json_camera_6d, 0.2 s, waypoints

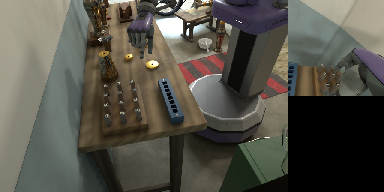R 7 -151 708, 8 92 39, -41 39 -82, 33, tips 15 12 122, 15 83 123, 7 37 87, -9 32 79, -18 32 71. Base. Camera 564, -9 -72 -69
{"arm": {"position": [0.007, -0.151, 0.708], "rotation": [0.907, 0.100, -0.410, -0.415, 0.390, -0.822], "gripper": 0.033, "thumb": [0.015, 0.012, 0.122], "index": [0.015, 0.083, 0.123], "middle": [0.007, 0.037, 0.087], "ring": [-0.009, 0.032, 0.079], "little": [-0.018, 0.032, 0.071]}, "base": [0.000, 0.000, 0.000]}

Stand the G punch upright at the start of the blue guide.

{"arm": {"position": [-0.014, -0.127, 0.720], "rotation": [0.982, 0.157, -0.106, -0.172, 0.511, -0.842], "gripper": 0.024, "thumb": [0.015, 0.017, 0.122], "index": [0.015, 0.073, 0.123], "middle": [0.007, 0.037, 0.086], "ring": [-0.009, 0.031, 0.078], "little": [-0.018, 0.033, 0.071]}, "base": [0.000, 0.000, 0.000]}
